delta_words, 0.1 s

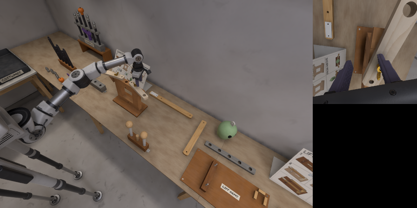R -94 731 760, 0 100 0, -28 0 -96, 50. Base. Camera 1050, 4 79 61, 100 -5 0

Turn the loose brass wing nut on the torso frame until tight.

R left 21 up 1 near 10 tipaway 0 open 1 B500500500
